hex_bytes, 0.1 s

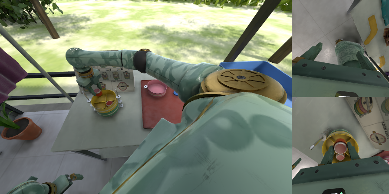R -294 433 393, 0 100 0, 40 0 92, 43. L -356 615 -58, 0 100 0, 65 0 76, 110. Base. Head -50 52. Camera 1385, 0 78 62, 100 0 0

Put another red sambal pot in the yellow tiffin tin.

8057F9837800800800A50800800800800800800000800800800800800
